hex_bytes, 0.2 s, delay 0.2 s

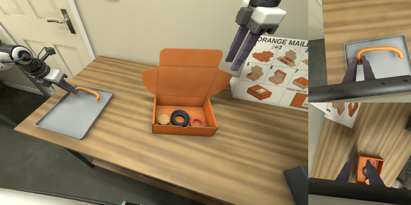R 277 244 401, 0 100 0, -5 0 -100, 44. L -417 453 474, 13 94 32, 96 -3 -28, 18. Base. Head 9 49. Camera 1296, 0 75 66, 100 0 0

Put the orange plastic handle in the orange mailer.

800800800800800800A7D77BA3A739850801735E68800800800800800
